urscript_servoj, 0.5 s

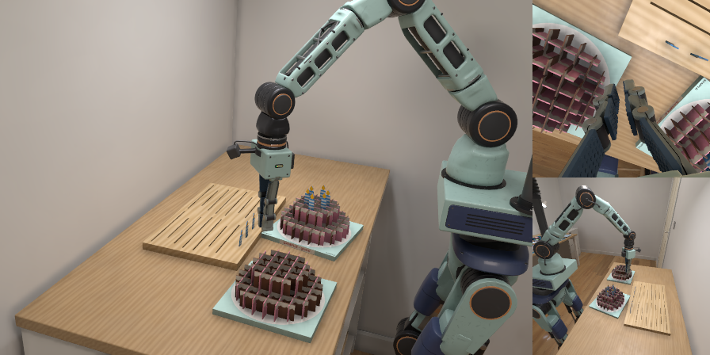R joints -14 38 20 99 -18 46 5, 479 246 131, 1 0 -100, 61 -79 1, 10. Torso joints 433. Base. Camera 212 1281 669, 24 -90 -37, -96 -28 6
servoj([-0.2421, 0.6660, 0.3529, 1.7280, -0.3115, 0.8005, 0.0831])
rq_move(237)
set_torso([0.433])
set_base([0.000, 0.000, 0.0000])

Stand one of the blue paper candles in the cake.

servoj([-0.1081, 0.7409, 0.4535, 1.6354, -0.4134, 0.8561, -0.3122])
